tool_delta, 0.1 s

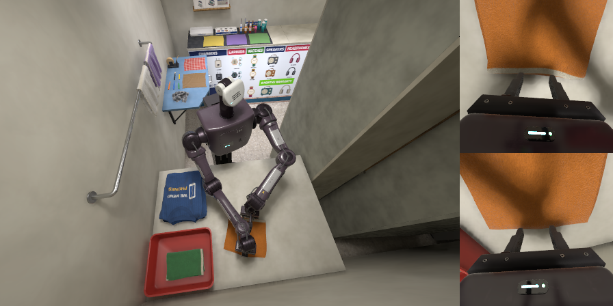R 67 1152 20, -2 99 -14, 98 0 -18, 54. L 102 1151 208, -2 99 -14, -98 0 18, 54. Base. Camera 1212, -1 85 52, 100 2 0

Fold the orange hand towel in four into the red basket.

R500500503 L500500502 B500500500
